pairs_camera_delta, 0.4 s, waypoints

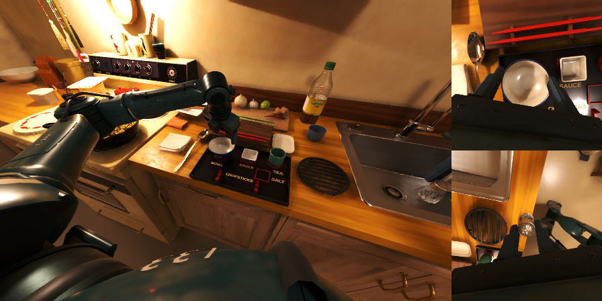R 410 63 280, 0 74 68, 8 68 -73, 28. L -5 -57 552, 9 44 89, 78 53 -34, 76. Base. Head 20 42. Camera 421, 0 -74 -67

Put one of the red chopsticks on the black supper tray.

R: position x=+0 y=+0 z=+0 grip=-9 | L: position x=+12 y=-11 z=+11 rotation rx=+4.6 ry=+8.8 rz=+18.5 grip=-17
